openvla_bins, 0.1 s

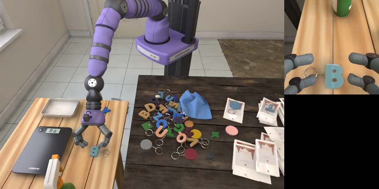R -193 208 780, -2 100 -4, -100 -1 6, 49, tips 18 -33 130, 18 32 130, -18 32 130, -18 -32 130. Camera 1379, -3 -74 -67

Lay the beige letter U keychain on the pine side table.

134 116 118 124 132 131 98 128 128 128 128 128 128 128 128 128 128 128 128
